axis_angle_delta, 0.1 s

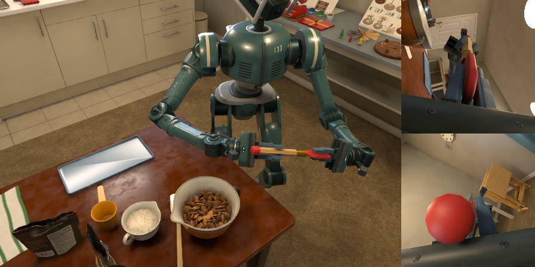R 554 -34 244, 30 95 8, 64 -14 -76, 23. L 532 105 202, 13 -95 28, -37 21 90, 15. Base. Camera 1240 -327 922, -76 5 -65, 8 100 -1

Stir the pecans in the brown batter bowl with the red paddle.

right position: 0.0 0.0 0.1; rotation: 0.86 0.39 -0.32 0.1; gripper: 0.0
left position: 0.0 0.0 0.0; gripper: 4.0
base: 0.0 0.0 0.0
